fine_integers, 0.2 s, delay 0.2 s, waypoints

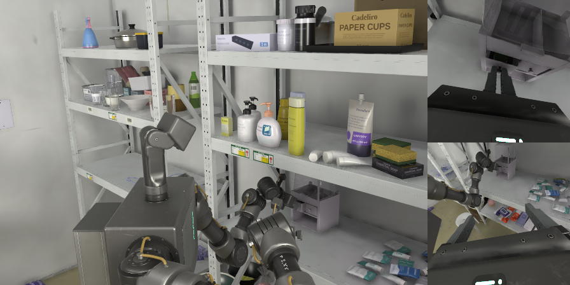R 376 25 299, 17 88 -44, 99 -13 11, 110. L 492 685 99, 55 55 -63, 71 -71 0, 10. Camera 304 -1074 867, -8 96 -26, 100 8 -4
37632,2489,29853,-16272,-15301,-11303,11000,49162,68488,9881,-23758,-9805,-11384,1031

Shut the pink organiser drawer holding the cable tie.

37843,2737,29805,-16288,-15307,-11275,11000,50331,69444,9083,-23957,-9740,-11202,0
